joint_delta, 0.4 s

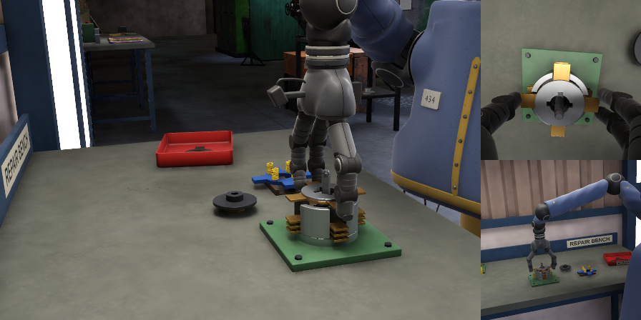R joints 131 -8 -115 85 -63 42 -71, 701 271 82, 1 0 -100, -25 -97 0, 110, tips 0 -69 177, 15 64 178, -15 64 178. Torso joints 466. Base. Camera 1172 902 347, -45 -85 -27, -88 48 -4

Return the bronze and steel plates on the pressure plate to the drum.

R493500499503503491504485t500509501i500493500m500493500 B500500500
